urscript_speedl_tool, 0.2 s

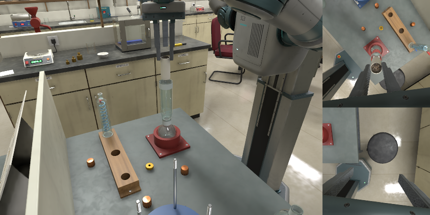R -8 245 1115, 0 100 0, -28 0 96, 128. L 7 206 710, 0 100 0, -100 0 7, 32. Base. Camera 1381, -2 50 87, 100 3 0

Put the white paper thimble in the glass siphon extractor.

speedl(in_tool([0.000, 0.000, 0.000, 0.00, 0.00, 0.00]), a=5) # right
rq_move(0) # right
speedl(in_tool([-0.001, 0.003, 0.065, 0.00, 0.00, 0.00]), a=5) # left
rq_move(199) # left
set_base([0.000, 0.000, 0.00])
